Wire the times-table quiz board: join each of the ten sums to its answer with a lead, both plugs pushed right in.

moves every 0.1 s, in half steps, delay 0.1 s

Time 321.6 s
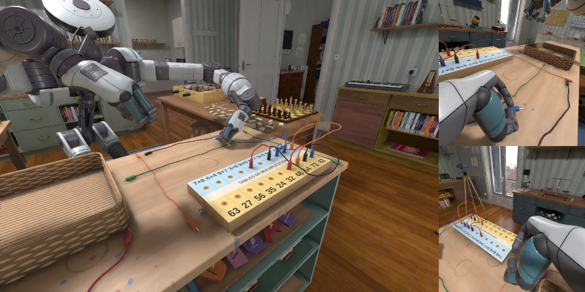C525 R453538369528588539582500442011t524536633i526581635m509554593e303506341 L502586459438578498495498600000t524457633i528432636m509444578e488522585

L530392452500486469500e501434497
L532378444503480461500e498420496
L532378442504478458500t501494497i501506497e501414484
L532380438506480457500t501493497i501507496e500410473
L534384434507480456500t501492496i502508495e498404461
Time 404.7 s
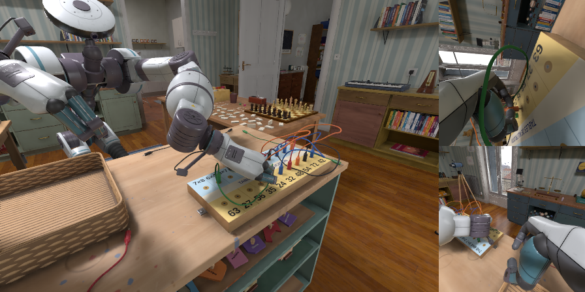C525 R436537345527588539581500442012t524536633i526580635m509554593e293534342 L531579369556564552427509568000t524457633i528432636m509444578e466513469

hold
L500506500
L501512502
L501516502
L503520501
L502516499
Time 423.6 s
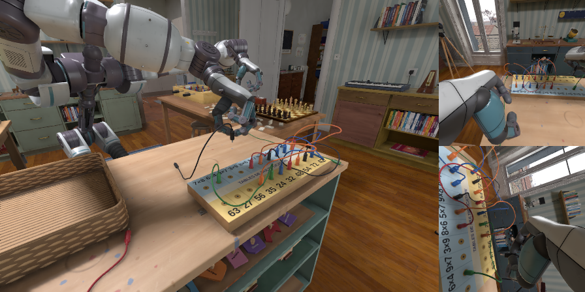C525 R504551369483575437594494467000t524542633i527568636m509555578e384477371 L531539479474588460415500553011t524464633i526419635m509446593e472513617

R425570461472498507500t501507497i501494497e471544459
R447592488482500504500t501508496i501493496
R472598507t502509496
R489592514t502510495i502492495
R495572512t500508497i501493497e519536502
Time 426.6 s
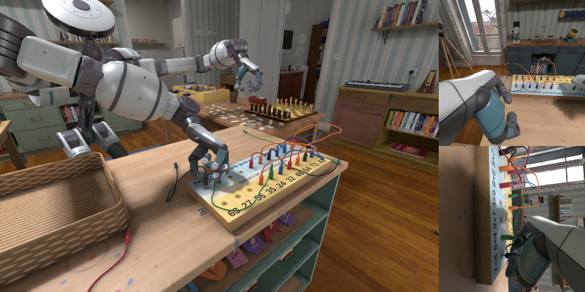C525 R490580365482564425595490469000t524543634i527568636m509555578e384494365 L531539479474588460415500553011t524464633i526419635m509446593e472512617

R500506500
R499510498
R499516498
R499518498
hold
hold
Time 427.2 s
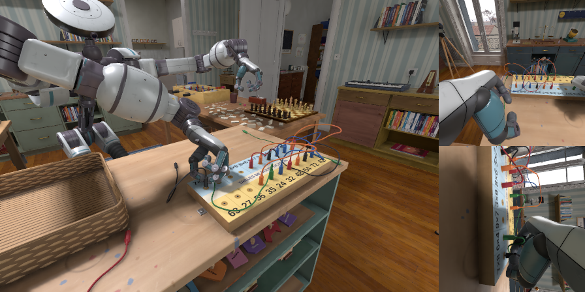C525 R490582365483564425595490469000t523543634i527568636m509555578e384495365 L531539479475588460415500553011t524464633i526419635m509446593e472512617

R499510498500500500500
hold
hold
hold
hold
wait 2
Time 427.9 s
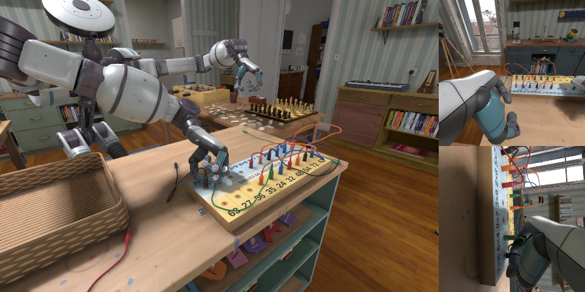C525 R490582365483564425595489469000t522543634i527568636m509555578e384495365 L531539479474588460415500553011t524464633i526419635m509446593e472512617

R499502498t503510496i502490495m500500501
R499496498t502505498i501497497m500499506e499490503
R498490496t502499499i500505499m500498510
R497486495t501497499i499508499m500500508
R497480495i499508500m500500508
R497480495t500497500m500501506
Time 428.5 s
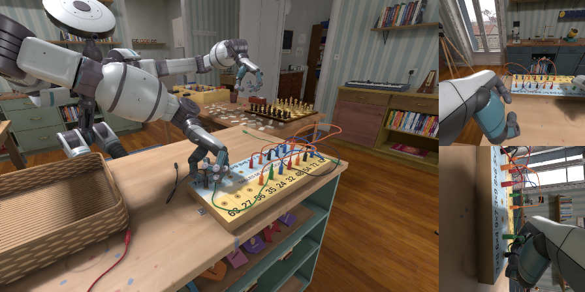C525 R489580364483564425595490469002t524542633i527574635m509554587e383493365 L531539479474588460415500553011t524464633i526419635m509446593e472513616

Rt500499500i500501500m500500505
hold
hold
hold
hold
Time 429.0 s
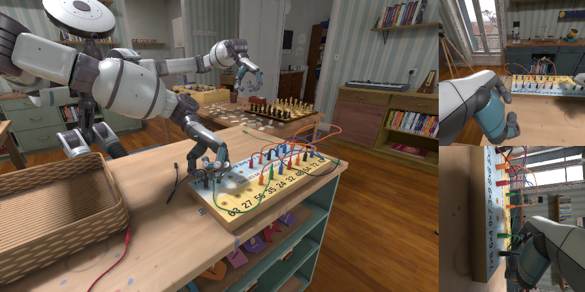C525 R489578363483564425595490469005t524540633i527576635m509554593e382492365 L531539479474588460415500553011t524464633i526419635m509446593e472513616

Rt500504500i500497500
Rt500505500i500495500
hold
Rt500503500i501495500
Rt500502500i501495500
Rt500498500i501495500
Rt500501499i500497499
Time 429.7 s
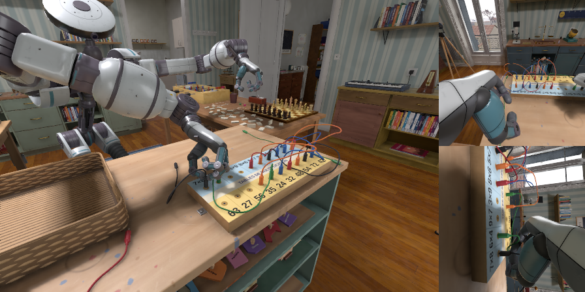C525 R489578363483564425595490469000t524545633i527570636m509554593e382492365 L531539479474588460415500553011t524464633i526419635m509446593e472513616

R499502498t501508496i501492495m500500497
Rt502514494i502488493m500499496
Rt502516493i503487492
Rm500500496
Rm500500496
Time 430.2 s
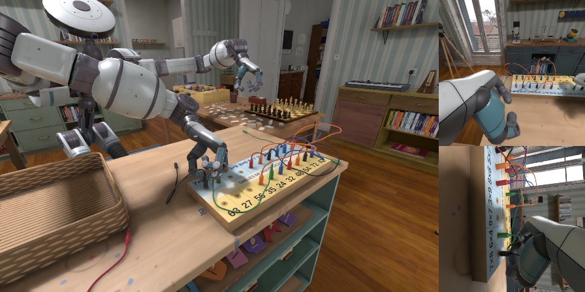C525 R489578363483564425595490469000t524545633i528568635m509554589e382492364 L531539479474588460415500553011t524464633i526419635m509446593e472513616

R500506500i501486492m500500496
R500512500t503516492m500500496
R498518501
R496524502t504515492m500500496
R496530500
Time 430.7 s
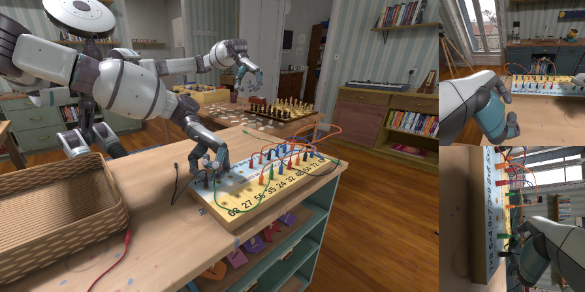C525 R490579363483564425594489469000t521546634i534568635m509554583e383493364 L531539479474588460415500553011t524464633i526419635m509446593e472513617

R495538498m500500497e504512500
R496538496
Rm500501498
hold
hold
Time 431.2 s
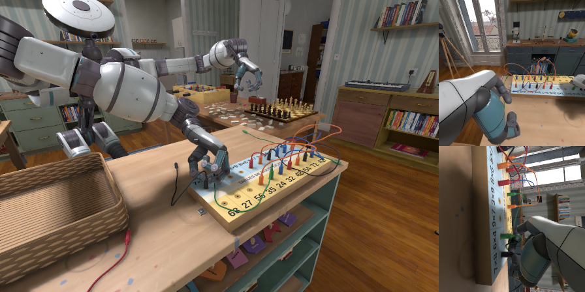C525 R489581363484564425594488469000t518547632i534568635m509555580e383494365 L531538479475588460415500553011t524464633i526419635m509446593e472513616

hold
hold
hold
R497520499m500501500
R497514499t507508496i496491495m500500503 L502502495
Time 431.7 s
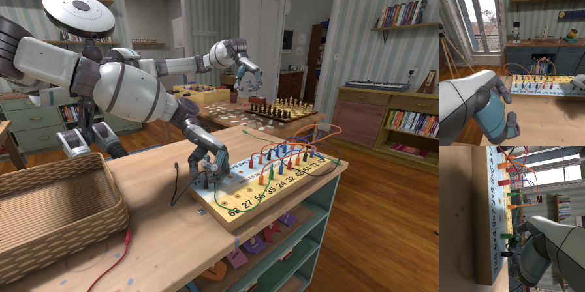C525 R489581363484564425594488469000t518547632i534568635m509555579e383494364 L531538479475588460415500553011t524464633i526419635m509446593e472513616

R500506500t504497500i494502499m500500507 L492506484499508503500
R502500499t503490502i494511500m500497511 L476508470499518503500
R502498499t503489502i496513500m500499510 L462514454497526504500
R501496502t505489502i497512501m500500507 L448514441496534502500
R503484510t504495500i498505501 L433520424496544504500
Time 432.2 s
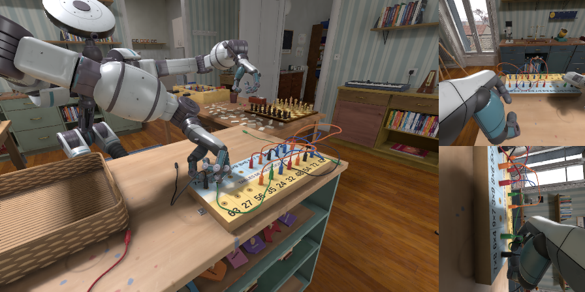C525 R489581363483564425595490469008t521538634i527579635m509553591e383494365 L525540473468587462423499563011t524464633i526419635m509446593e475514612

R504468518t502499499i499500500e504478507 L420522410495552507500e543506429
R505446520t501502499i500499500e501464511 L414524402495558509500e549508413
R504428516502500499500e492454506 L410524400495560509500e551514401
R497406508506500499500t500501500e475450499 L407528399497560508500e550524388
R487394495514502497500e452448484 L407530399497558508500e547528379
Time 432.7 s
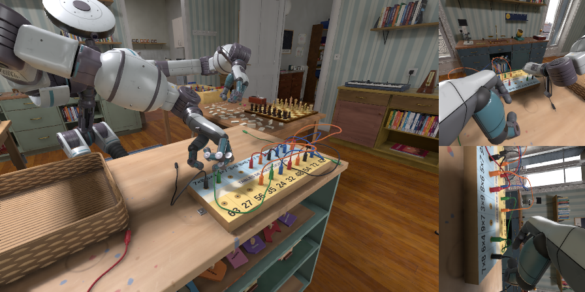C525 R490571367483564425595490470012t524536633i526581635m509554592e383488366 L506545453451584477455498589011t524464633i526419635m509446593e484516596

R463402478530504492500e415460459 L408536400497558508500e542532368
R440422465547508488500e379482437 L406542401498560510500e534536358
R422442456558508482500e356504426 L406554404500560509500e526540355
R415456451560510481500e348518428 L408562409502560508500e518546346
R410466449559510480500e344530437 L415576424502558508500e506550354
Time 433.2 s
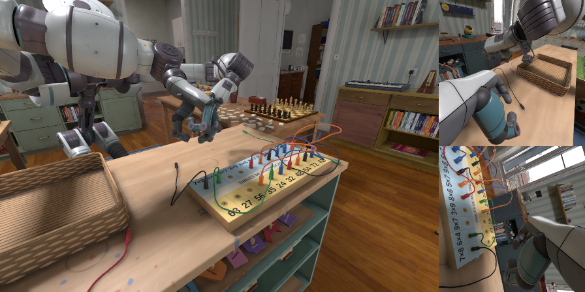C525 R478549362487586451592492462011t524536633i526581635m509554592e353481352 L480557427440580507510498599011t524464633i526419635m509446593e494526555

R409470451559510480500e344540446 L424588437502556508500e496550361
R408476450558510478500e345546457 L441592462504546507500
R406480450557510476500 L459582480504532504500
R405484449556512474500 L478568495501516502500
R406486450555512475500 L487552502500506500500
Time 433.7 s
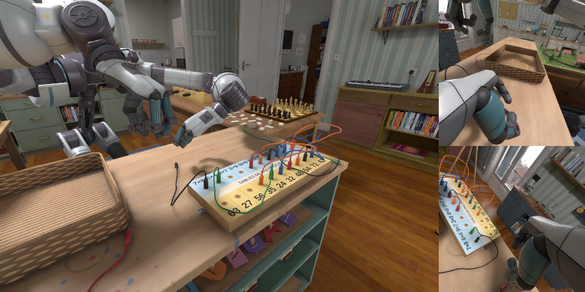C525 R456542352503600497587496452011t524536633i526581635m509554592e314493342 L465577417444576533548498588011t524464633i526419635m509446593e492538531

R410488453552512474500e363556499 L494530505
R416492457548512476500
R430494463541510480500
R448496472532508484500
R472498485518504491500 L502502499
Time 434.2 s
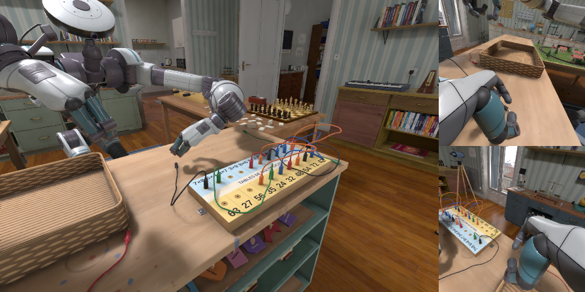C525 R437539344525591534582499443011t524536633i526581635m509554592e286505344 L463582418444576533549498587011t524464633i526419635m509446593e492540532

R490500494507502496500
hold
hold
hold
hold
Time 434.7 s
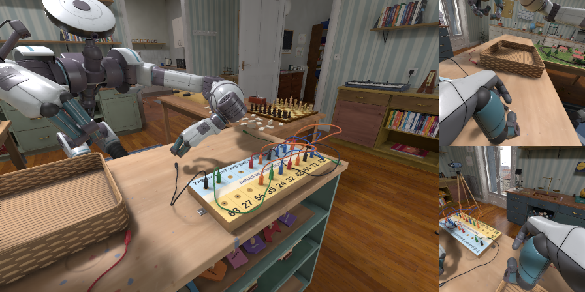C525 R435539343528588539581500441011t524536633i526581635m509554592e284506344 L464583418444576533549498587011t524464633i526419635m509446593e492540532

L507496483500510500500
L515494463500520500500
L519498444500526500500
L519508439500524500500e477490391
L511520454500516500500e480498419
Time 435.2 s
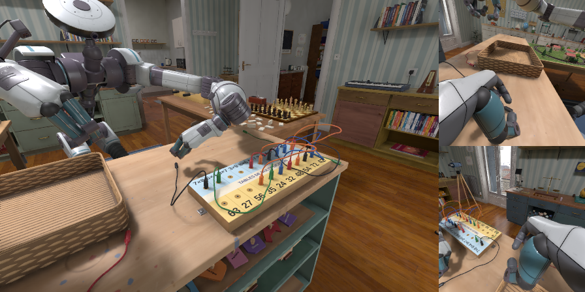C525 R435539343527588539581500441011t524536633i526581635m509554592e284506344 L467582411448576540559498580011t524464633i526419635m509446593e489539514

L502528477
L497526495
L500510500
hold
hold
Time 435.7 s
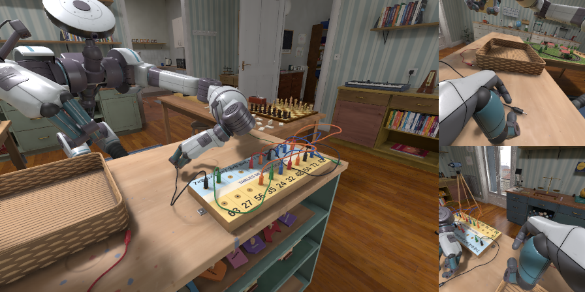C525 R435539343527588539581500441011t524536633i526581635m509554592e284506344 L467587406450576542563498578011t524464633i526419635m509446593e487541509

hold
L482514504
L464526509499498498500
L460534513
L470530511499496498500
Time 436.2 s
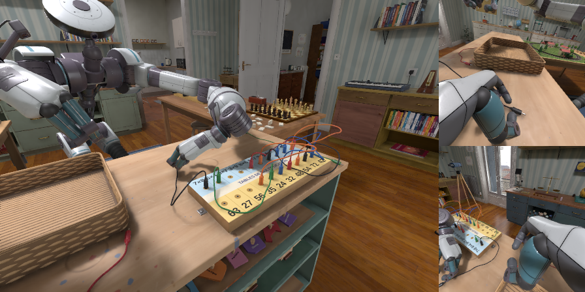C525 R435539343528588539581500441011t524536633i526581635m509554592e284506344 L463590407451577542563498578011t524464633i526419635m509446593e487543513

L482528509500498500500e503510514
L490522507
L495512503
L496504502
hold
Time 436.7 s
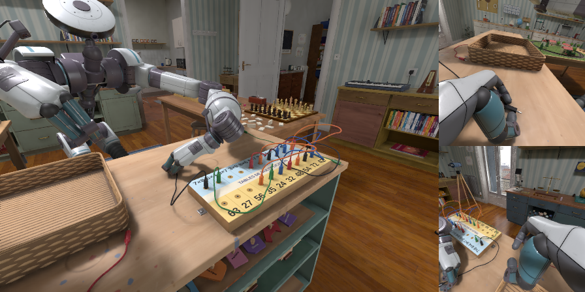C525 R435539343528588539581500441011t524536633i526581635m509554592e284506344 L459595409451577541562498579011t524464633i526420635m509446593e488545515

hold
hold
L500502500
L500506500
L500508500
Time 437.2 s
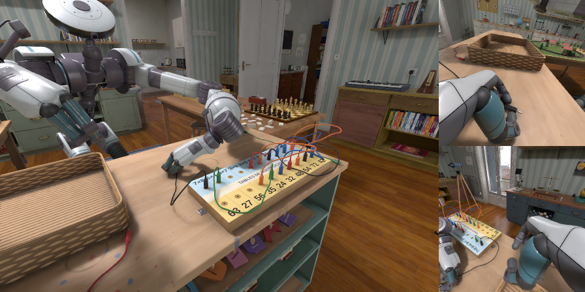C525 R435539343528588539581500441011t524536633i526581635m509554592e284506344 L459595409451577541562498579011t524464633i526420635m509446593e488545515

L500500500
hold
hold
hold
hold
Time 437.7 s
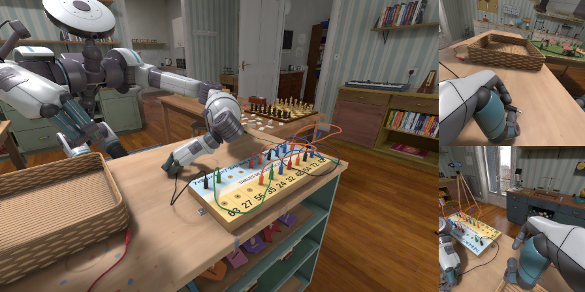C525 R435539343528588539581500441011t524536633i526581635m509554592e284506344 L459595409451577541562498578011t524464633i526420635m509446593e488545515

hold
hold
Lt500498500i500502500
Lt500496500i501505500
hold
Lt500497500i501505500
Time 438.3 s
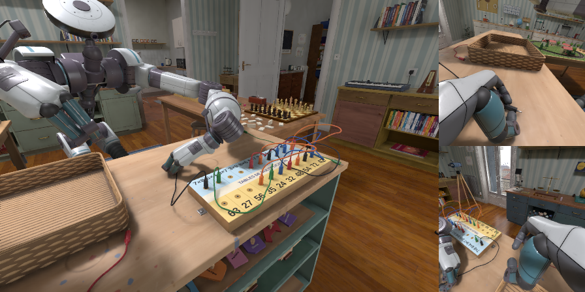C525 R435539343528588539581500441011t524536633i526581635m509554592e284506344 L459595409451577541562498578007t524462633i527423635m509446593e488545515

Li499500500
Lt500497500i500499500
Lt500500499i500502499m500500499
Lt500498498i501506498m500500496
Lt500498498
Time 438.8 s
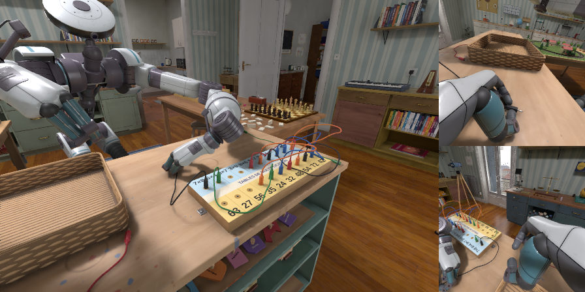C525 R435539343528588539581500441011t524536633i526581635m509554592e284506344 L459595409451577541562498578003t525460633i527426635m509446592e488545515

Lt500497499m500500496
Li500503500m500500496
Lt500498500m500500496
Lt500497500m500500496
L500500500t500496499i500503499m500500496
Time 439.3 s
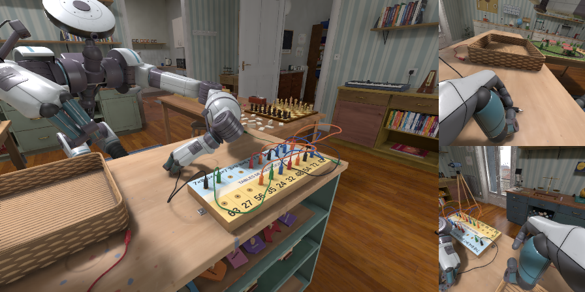C525 R435539343528588539581500441011t524536633i526581635m509554592e284506344 L459595409451577541562498578000t524458632i527430634m509446585e488545515

L503488496m500500496
L506470490t500496499i501504499m500500496
L516442483496496497500m500500496
L522424478494492492500m500499497e509454505
L532400475487482482500t500496498i500504498e519430524
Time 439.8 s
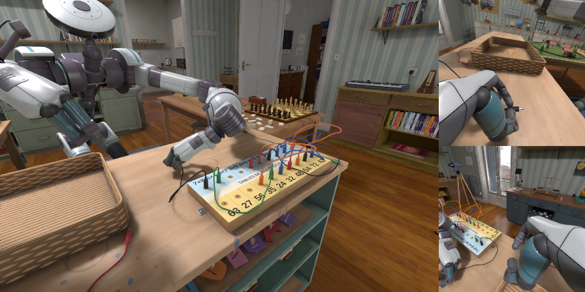C525 R435539343527588539581500441011t524536633i526581635m509554592e284506344 L461588407451578539561498580000t525457633i528430635m509446580e488543514

L538384472479472470500m500499499e524418548
L546370471475464463500t500495498i501505498e524410562
L548368470475460459500t500494498i501506498e519404560
L550368466477460458500t500493497i501507497e511398546
L554372464480462456500t500492497i501508496e503394534
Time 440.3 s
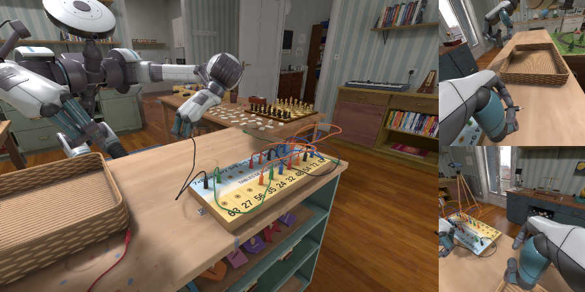C525 R435538343528588539581500441011t524536633i526581635m509554592e284506344 L474555397471595511534499594000t525457633i527431635m509444579e493518526

L559380462485462456500t501491496i502508495e495392518
L570388456487460455500i502509495e489396505
L580398449489460454500e482398487
L590410447492460453500e477408471
L599424440496460451500e470412452
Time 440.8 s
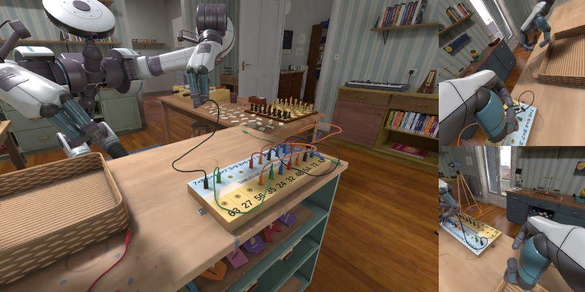C525 R435538343528588539581500441011t524536633i526581635m509554592e284506344 L493528385507600498502502600000t525456633i528431635m509444578e490492524

L607442436500460451500e464422431
L613466431503460452500e459438413
L614494428505460451500e456458397
L595544431509458451500
L567590438513458449500
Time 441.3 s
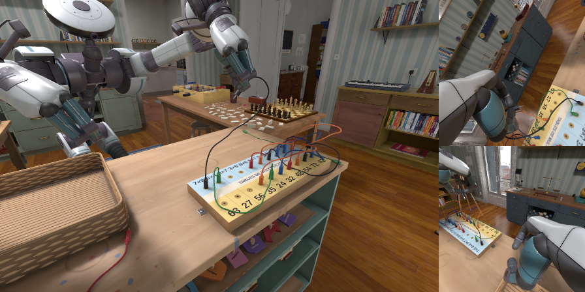C525 R435539343527588539581500441011t524536633i526581635m509554592e284506344 L521522370543590510469504595000t525456633i528431635m509444578e480480503

L534632452517458449500e451530379
L507648465520458450500e446548377
L490650476517464458500e448562385
Re500500500 L487650482515472468500e453580401
L492634488510484479500e466574427
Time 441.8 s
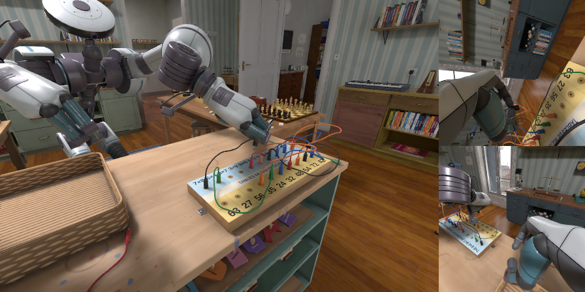C525 R435539342528588539581500441011t524536633i526581635m509554592e284506344 L525555362563567539442507581000t525456633i528431635m509444578e468492475

L492618493505492491500
L494590496
L497570499t500493497i501507496
L500542500t500496498i501505497
Li501504497
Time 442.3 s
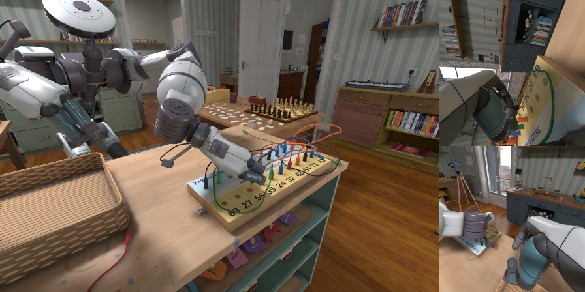C525 R435539343528588539581500441011t524536633i526581635m509554592e284506344 L524575361564564542439508579000t525456633i527431635m509444578e466504469

hold
hold
L498500501i500504498
hold
hold
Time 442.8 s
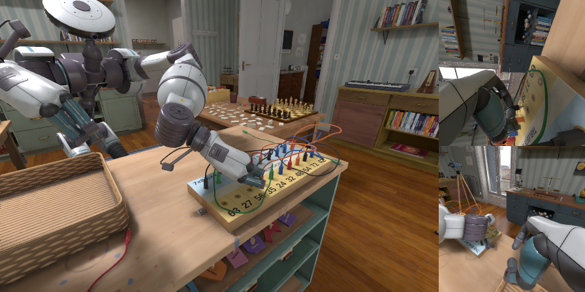C525 R435539343528588539581500441011t524536633i526581635m509554592e284506344 L524576361564564542440508579000t525456633i527431635m509444578e466506469

hold
hold
L499502503502500499500
L498504505504500498500
L496506506505500497500e504514503
L496506506505500497500e506518508
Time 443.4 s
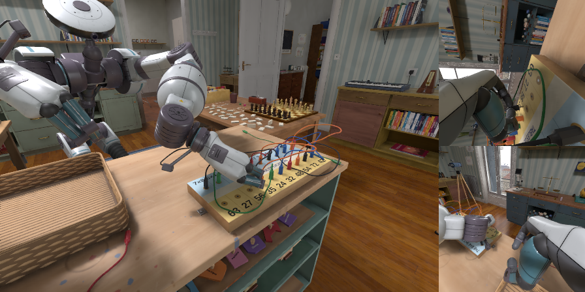C525 R435539343528588539581500441011t524536633i526581635m509554592e284506344 L524577362565563543440507580000t525456633i527431635m509444578e466506469

L498508505e505516506
L500510504504500498500
L498508501
L496508497
L496506496
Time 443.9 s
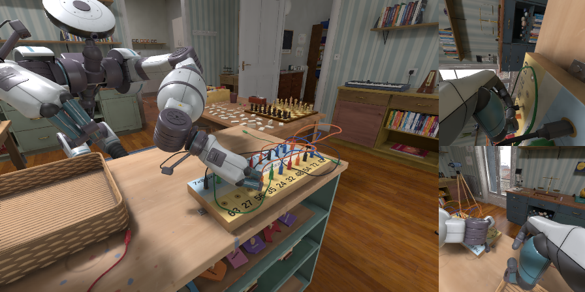C525 R435539343528588539581500441011t524536633i526581635m509554592e284506344 L523579363566561545440506580000t525456633i527431635m509444578e466509469

L493506495
L493504495
Li501505497
Lt500495498i501506497
Lt500494497i501507496
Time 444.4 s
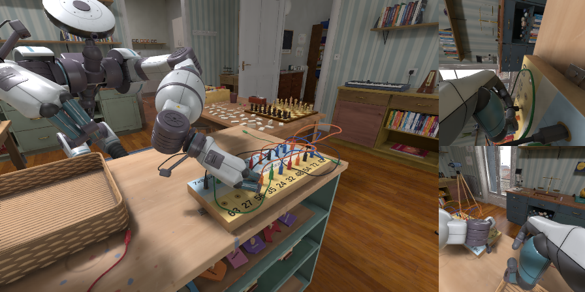C525 R435539343528588539581500441011t524536633i526581635m509554592e284506344 L522579362566561545440506580000t524456633i527430635m509444578e465510468

Lt501493497i502508496
Lt501492496i502509495
L500504500t501491496i502510495
L501508502
L503512501
